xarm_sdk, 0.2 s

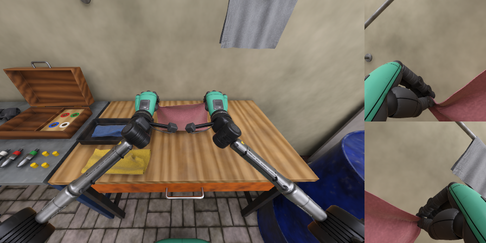R 594 -109 1023, 81 1 -58, 58 1 81, 0, tips 16 46 124, 23 53 126, 4 49 126, -13 47 121, -28 49 109. L 593 114 1022, 81 0 -59, -59 0 -81, 0, tips 17 -44 125, 23 -54 127, 7 -46 125, -13 -47 122, -28 -49 110. Base. Head 0 34. Camera 140 0 1311, 75 0 -66, 0 -100 0
right.set_servo_cartesian([594.1, -109.0, 1022.6, 125.7, 0.3, 90.7])
right.set_gripper_position(0)
right.move_thumb(16.1, 46.1, 123.6)
right.move_index(23.4, 52.8, 126.3)
right.move_middle(3.6, 48.8, 125.6)
right.move_ring(-12.7, 47.1, 121.2)
right.move_little(-28.0, 48.6, 109.4)
left.set_servo_cartesian([592.6, 114.1, 1022.1, -126.2, -0.1, -90.2])
left.set_gripper_position(0)
left.move_thumb(17.1, -44.1, 124.7)
left.move_index(23.3, -53.6, 126.6)
left.move_middle(7.0, -46.0, 124.7)
left.move_ring(-12.6, -46.6, 121.8)
left.move_little(-27.8, -49.2, 109.5)
base.move(0.0, 0.0, 0.0)
head.move(-0.1, 34.5)

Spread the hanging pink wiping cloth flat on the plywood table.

right.set_servo_cartesian([573.7, -109.9, 1003.2, 128.7, 0.8, 90.7])
right.move_thumb(19.6, 76.5, 107.0)
right.move_index(19.2, 32.1, 116.1)
right.move_middle(4.9, 38.2, 119.9)
right.move_little(-27.9, 48.5, 109.4)
left.set_servo_cartesian([572.4, 113.8, 1003.0, -129.2, -0.1, -90.2])
left.move_thumb(19.7, -77.6, 106.8)
left.move_index(18.9, -32.4, 116.2)
left.move_middle(4.7, -37.6, 119.7)
left.move_ring(-12.6, -46.5, 121.8)
left.move_little(-27.8, -49.1, 109.5)
base.move(-0.2, 0.0, 0.0)
